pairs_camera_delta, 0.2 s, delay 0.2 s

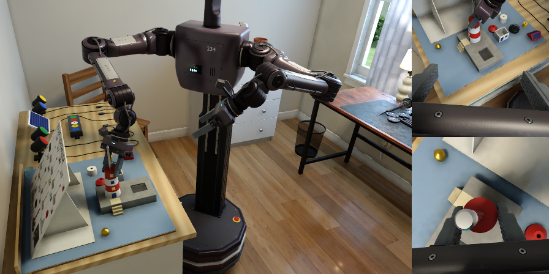R -351 127 1210, -27 96 5, -89 -27 38, 43. L -20 -35 1097, -80 46 39, 17 -45 88, 110. Base. Camera 879, 5 -87 -50

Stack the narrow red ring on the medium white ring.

R: position x=-1 y=+1 z=+2 rotation rx=+0.0 ry=-0.1 rz=-0.1 grip=-10 | L: position x=+0 y=-1 z=+1 rotation rx=-0.1 ry=+0.0 rz=+0.0 | base forward=+0 left=+0 turn_left=+0.0
